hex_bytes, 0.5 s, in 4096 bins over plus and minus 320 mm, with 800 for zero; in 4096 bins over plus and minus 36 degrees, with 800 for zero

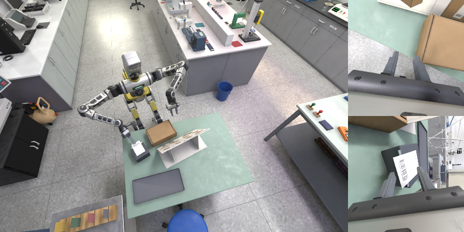R -344 1148 502, 61 49 -62, 28 -87 -42, 50. L -6 1093 752, 16 94 -31, -89 0 -46, 35. Base. Camera 1241, -1 83 55, 100 1 0

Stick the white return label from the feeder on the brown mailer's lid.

805801820800800800E7E800800800800800800ADC800800800
